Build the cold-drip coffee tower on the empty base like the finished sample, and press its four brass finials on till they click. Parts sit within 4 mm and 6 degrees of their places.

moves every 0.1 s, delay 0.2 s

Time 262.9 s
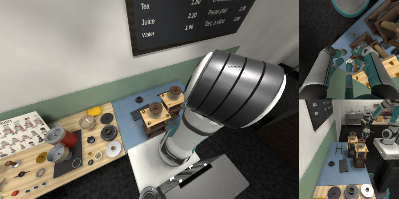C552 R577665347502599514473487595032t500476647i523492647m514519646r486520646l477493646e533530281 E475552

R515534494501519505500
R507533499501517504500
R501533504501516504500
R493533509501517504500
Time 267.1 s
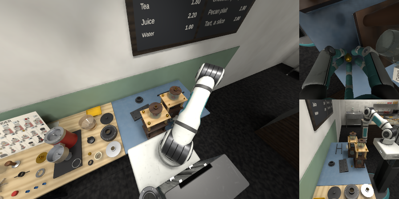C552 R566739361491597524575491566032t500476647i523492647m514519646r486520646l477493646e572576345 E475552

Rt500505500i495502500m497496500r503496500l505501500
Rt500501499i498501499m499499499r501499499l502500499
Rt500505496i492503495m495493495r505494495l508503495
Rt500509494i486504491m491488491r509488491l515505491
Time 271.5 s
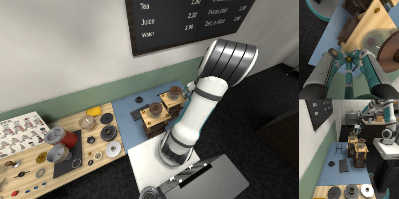C552 R577658383475597507491491599014t500484645i515495645m509512645r491512645l486495645e550538308 E475552

R499502501
R499504501
R499505500
R499505499
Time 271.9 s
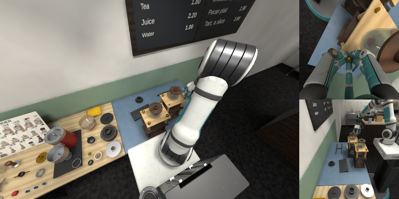C552 R577659384475597507491491599014t500484645i515495645m509512645r491512645l486495645e550538309 E475552

R499505499
R500505499
R500505499
R500505499
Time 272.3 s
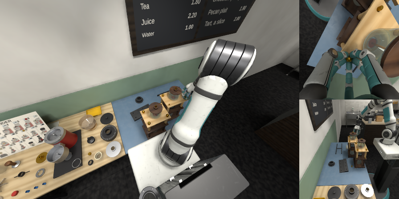C552 R577662384475597507491491599014t500484645i515495645m509512645r491512645l486495645e551538310 E475552

R500505499
R500504499
hold
R500499499
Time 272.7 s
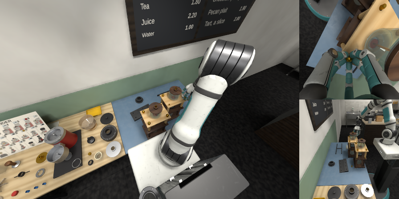C552 R577664384475597507491490599014t500484645i515495645m509512645r491512645l486495645e551539311 E475552

hold
hold
hold
hold
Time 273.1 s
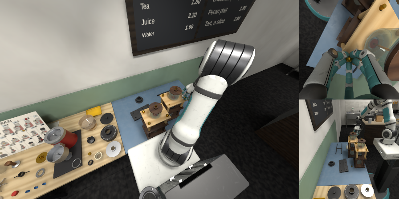C552 R577663384475597507491491599014t500484645i515495645m509512645r491512645l486495645e551539311 E475552

hold
R500504499
R500508499
R500510499
R499511499
R499512499t500515491i478507486
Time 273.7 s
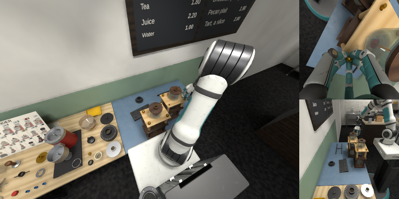C552 R577664384475597507491490599014t500484645i515495645m509512645r491512645l486495645e552539312 E475552

R499511499
R499505499
R499500499
R499499499
hold
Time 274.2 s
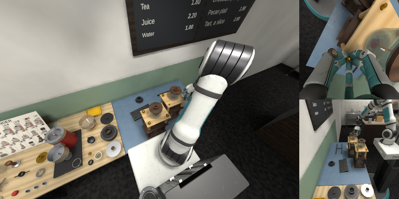C552 R577664384475597508491490599014t500485645i515496645m509512645r491512645l486495645e552539312 E475552

hold
R500500499t500508496i489504494m493490494r507491494l512504494
Rt500499500i499500500m500499500r500499500l501500500
Ri501500500m500501500r500501500l499500500
Rm500500499
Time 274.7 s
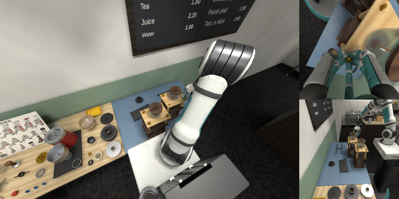C552 R577664384475597507491490599015t500484645i515496645m509512645r491512645l485495646e551539312 E475552

Rt500500499i500500499m500500499r500500499l500500499
Rt500499499i501500499m501501499r500500499l500500499
Rt500496500i504498500m503503500r498503500l496499500
Rt500495500i505498500m503504500r497504500l496499499
Rt500497500
Rt500498501i502499501m501502501l497499501
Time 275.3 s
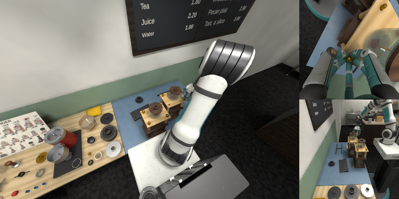C552 R577664384475597507491491599020t500481645i518495645m511514644r490514645l483494646e551539312 E475552

R500494499t500499501i502499501m501502501r498502501l497499501
R500487499t500498501m501502501
R501479501m501502501
R502473503r499501501
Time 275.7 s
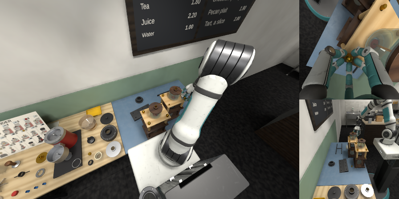C552 R577663384475597507491491599029t500477646i522493646m513518645r487518645l479493646e551539311 E475552

R506472509i501500501
R512475517499501499500
R520481528
R526486538498501498500
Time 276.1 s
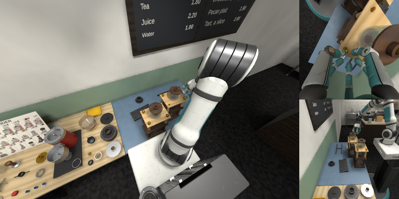C552 R578653386475597507491490599032t500476646i523493646m514519646r486519647l477493646e549537308 E475552

R527492541498502498500
R523496538498502498500
R516500534
R507503531500501498500
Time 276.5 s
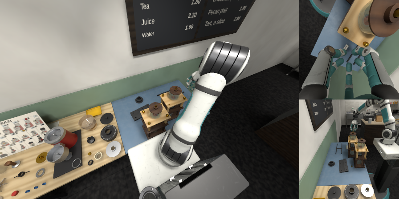C552 R588647401478597505493494600032t500476646i523493647m514520646r486519647l477493646e555543318 E475552

R497507528500502498500
R487510525499502498500
R477514523499501498500
R467517522499502498500
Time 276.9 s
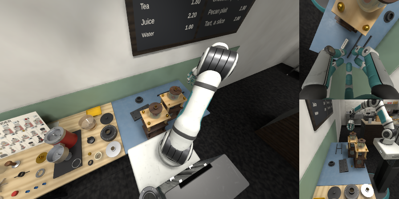C552 R592648415480598503495496600032t500476646i523493647m514520646r486519647l477493646e559551329 E475552

R460520519498502498500
R455521516498502497500
R453521513498502497500
R452521510498503497500
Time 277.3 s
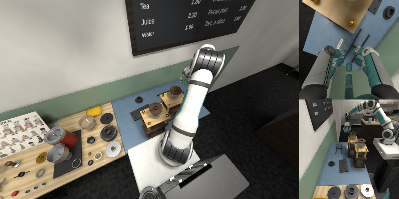C552 R579656425483599500497499600032t500476646i523493647m514520646r486519647l477493646e555556336 E475552

R451521509498503497500
R451522509498502497500
R451522509498502497500
R452522508498503497500
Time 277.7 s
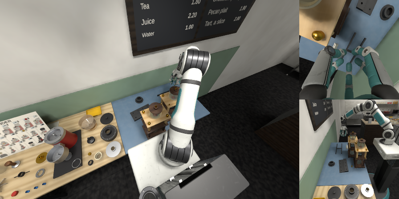C552 R559666430488599497501503600032t500476646i523493647m514520646r486519647l477493646e546559342 E475552

R453521506499503497500
R455521503499502498500
R457521498498502498500
R460522493498502497500
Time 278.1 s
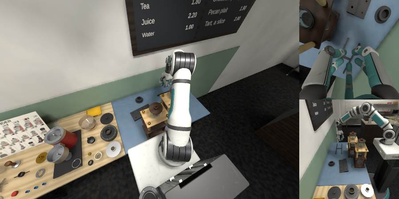C552 R538676434493600494505506600032t500476646i523493647m514520646r486519647l477493646e537565348 E475552

R462522489498502497500
R465521484499502498500
R468521480499502498500
R471521476498502498500
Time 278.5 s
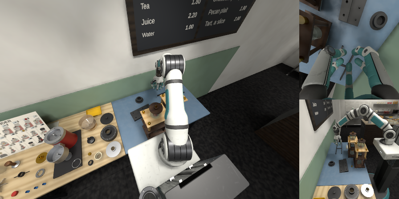C552 R520686432497600491508509599032t500476646i523493647m514520646r486519647l477493646e528569351 E475552

R473521471498502498500
R475521466498502498500
R478520461499502497500
R481520457499502497500
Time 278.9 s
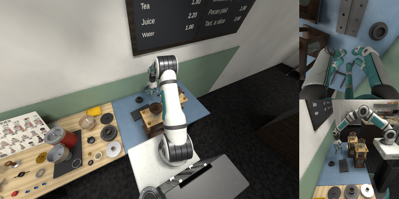C552 R507696422500599489512511599032t500476646i523493647m514520646r486519647l477493646e520569350 E475552

R483520454498502498500
R485520452498502498500
R486520452498502498500
R486521452498502498500
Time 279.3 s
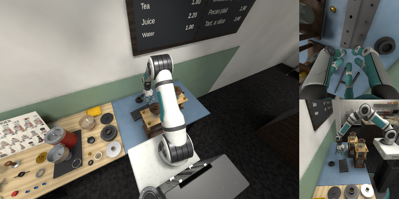C552 R498705404504599487515513598032t500476646i523493647m514520646r486519647l477493646e514566347 E475552

R486522453498502497500
R487523453
R488523457499501498500
R490523463499502499500
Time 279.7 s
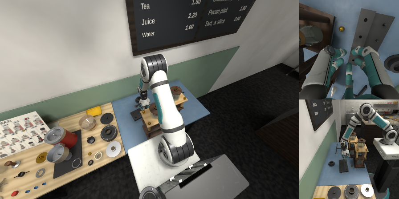C552 R493713386507598484519514597032t500476646i523493647m514520646r486519647l477493646e506565344 E475552

R493521474499501499500
R497518486
R499512494499500500500
hold
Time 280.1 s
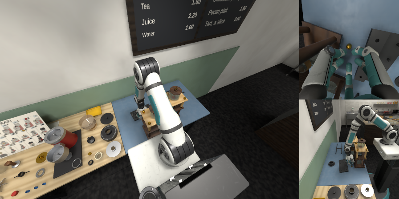C552 R487725368510598483521515597032t500476646i523493647m514520646r486519647l477493646e499569344 E475552

hold
R502499500
hold
hold
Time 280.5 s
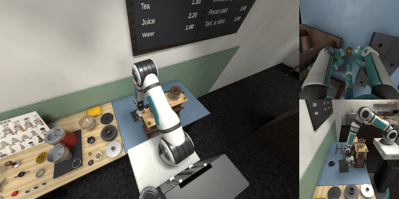C552 R487728366511598482521516596032t500476646i523493647m514520646r486519647l477493646e498572345 E475552

hold
R502499500
hold
hold
hold
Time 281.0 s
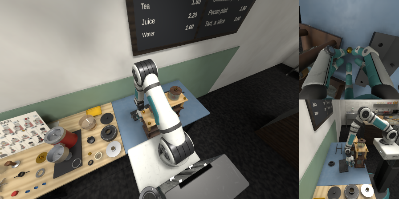C552 R487728366510598482521516596032t500476646i523493647m514520646r486519647l477493646e498572345 E475552

R503506497
R505513494
R504517494
R503519496
R502518498
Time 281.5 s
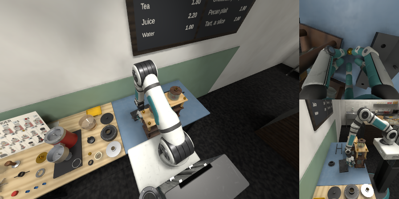C552 R488731365511598482521516596032t500476646i523493647m514520646r486519647l477493646e497574346 E475552

R501514499
R501507500
hold
hold
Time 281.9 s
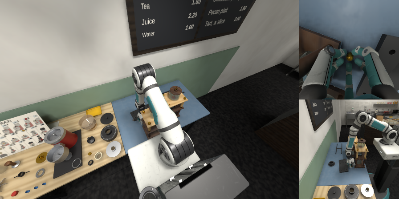C552 R488739364511598482521516596032t500476646i523493647m514520646r486519647l477493646e496580349 E475552

hold
Rt500502501i496501500m499498501r502497500l502501501
Rt500506501i494501500m497495501r503496500l506502501
Rt500509500i494502500m494492500r503496500l509503500
Rt500506500i494502500m496495500r504495500l506502500
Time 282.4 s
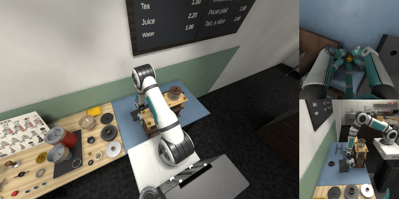C552 R488739364510598482521516596030t500477647i522493647m514519647r486518647l478493647e496580349 E475552

Rt500505499i494502499m496495499r504495499l505501499
Rt500502499i498501499m498497498r501499499
Rt500508495i490503493m493489493r506492494l512504493
Rt500515491i481506487m488482486r511485488l520507487
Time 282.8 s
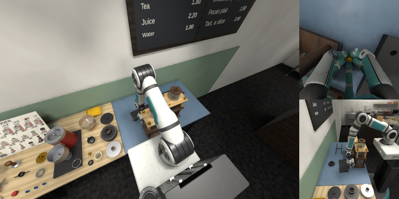C552 R488739364510598482521516596018t500483647i517495647m510515648r490514647l484495647e496580349 E475552

Rt500518488i476508483m485478482r514481484l525508482
Rt500517490i477507485r513482486l524507484
R501495500l523507484
R501488501500498501500m486478483
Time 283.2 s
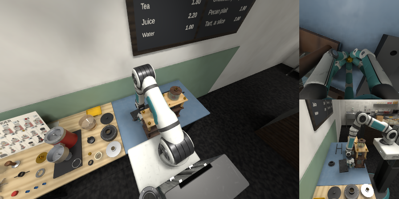C552 R488739364510598482521516596015t500485645i515495646m509514646r491513645l486496646e496580349 E475552

R501478505501495501500
R502468512501491502500
R503460521501486502500
R503457526501483502500
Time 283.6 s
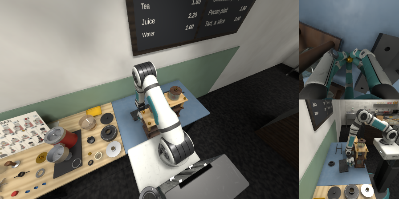C552 R488733366510598483516515598015t500485646i515495646m509513646r491512645l486496646e497576347 E475552

R503457529501481503500
R504457530501479503500
R506456530502477502500
R507455527502476502500
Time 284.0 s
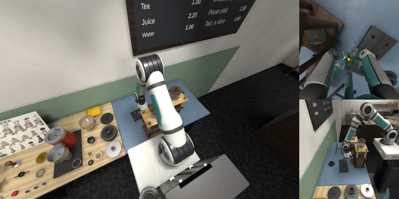C552 R489714378510599488489513598015t500485646i515495646m509513646r491512645l486496646e503564342 E475552

R510454523502476502500
R513453519502475501500
R516452514502474501500i478508485m486477483
R519452510502473501500
